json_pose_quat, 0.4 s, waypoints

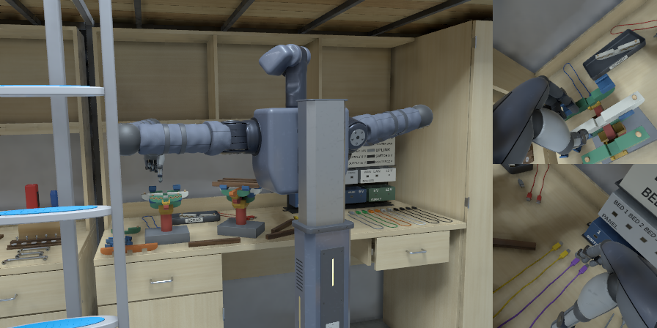R 383 -326 156, -18 21 -96, 96 26 -12, 96, tips 15 -12 123, 21 106 124, 4 106 125, -13 107 122, -28 104 102. L 417 402 253, -2 -4 -100, -99 14 1, 16, tips 15 -25 124, 15 -69 126, 7 -43 74, -10 -40 66, -22 -39 60. Base. Camera -1149 638 478, 93 -35 -11, -36 -93 -2
{"right": {"position": [0.383, -0.326, 0.156], "rotation": [0.135, -0.607, -0.783, -0.026], "gripper": 0.096, "thumb": [0.015, -0.012, 0.123], "index": [0.021, 0.106, 0.124], "middle": [0.004, 0.106, 0.125], "ring": [-0.013, 0.107, 0.122], "little": [-0.028, 0.104, 0.102]}, "left": {"position": [0.417, 0.402, 0.253], "rotation": [0.018, 0.656, -0.755, 0.008], "gripper": 0.016, "thumb": [0.015, -0.025, 0.124], "index": [0.015, -0.069, 0.126], "middle": [0.007, -0.043, 0.074], "ring": [-0.010, -0.040, 0.066], "little": [-0.022, -0.039, 0.060]}, "base": [0.000, 0.000, 0.000]}

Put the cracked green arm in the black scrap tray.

{"left": {"position": [0.374, 0.413, 0.250], "rotation": [0.000, 0.659, -0.752, 0.003], "index": [0.015, -0.068, 0.126], "middle": [0.007, -0.044, 0.074], "little": [-0.021, -0.039, 0.060]}}
